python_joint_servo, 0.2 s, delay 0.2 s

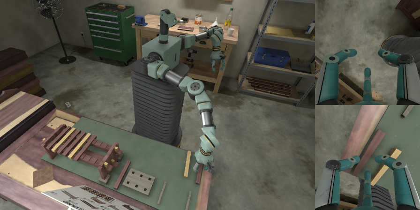R joints 92 8 121 54 -89 -78 134, 570 -493 68, 0 0 -100, -98 -19 0, 43, tips 0 -30 146, 26 14 147, -25 15 146. L joints 101 60 -81 138 -123 113 -56, 386 240 273, 26 -5 -97, -14 -99 2, 59, tips 0 37 146, 33 -19 147, -33 -19 147. Torso joints 334. Base. Camera 600 -1051 969, -37 64 -67, 85 52 3
right.servo_j([1.612, 0.137, 2.114, 0.943, -1.554, -1.369, 2.344])
right.gripper.move(0.043)
right.move_thumb(0.000, -0.030, 0.146)
right.move_index(0.026, 0.014, 0.147)
right.move_middle(-0.025, 0.015, 0.146)
left.servo_j([1.765, 1.041, -1.406, 2.410, -2.153, 1.975, -0.981])
left.gripper.move(0.059)
left.move_thumb(0.000, 0.037, 0.146)
left.move_index(0.033, -0.019, 0.147)
left.move_middle(-0.033, -0.019, 0.147)
torso.move(0.334)
base.move(0.000, 0.000, 0.000)

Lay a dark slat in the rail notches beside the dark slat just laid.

right.servo_j([1.613, 0.139, 2.113, 0.944, -1.553, -1.369, 2.340])
right.move_index(0.025, 0.014, 0.147)
left.gripper.move(0.060)
left.move_thumb(0.000, 0.038, 0.146)
